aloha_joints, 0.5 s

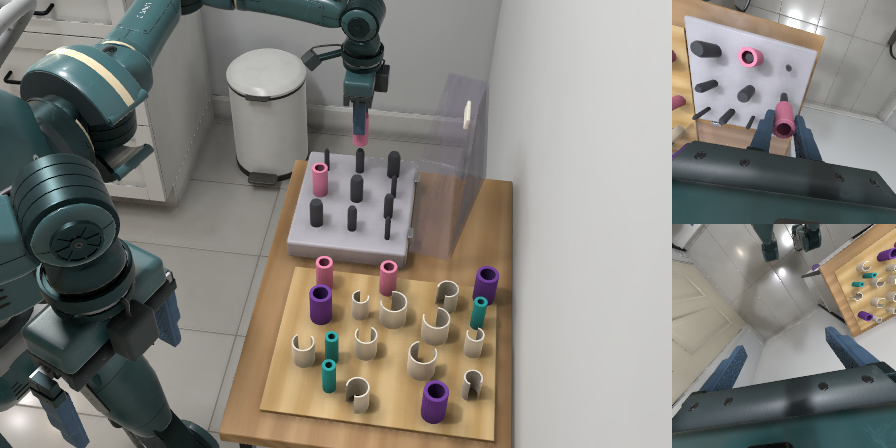R joints 141 26 -109 89 -45 97 -122, 404 -103 443, 0 0 -100, 0 100 0, 110. L joints 83 113 -89 97 92 -85 6, 227 625 156, 0 1 -100, -38 92 1, 27. Torso joints 403. Base. Camera 765 -342 1040, -36 59 -72, 86 52 0
[1.451, 1.976, -1.548, 1.694, 1.601, -1.481, 0.111, 0.24, 2.466, 0.450, -1.908, 1.550, -0.787, 1.698, -2.128, 1.00, 0.403, 0.000, 0.000, 0.000]

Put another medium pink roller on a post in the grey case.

[1.446, 1.953, -1.688, 1.676, 1.587, -1.337, 0.112, 0.16, 2.466, 0.448, -1.907, 1.548, -0.787, 1.700, -2.129, 1.00, 0.402, 0.000, 0.000, 0.000]
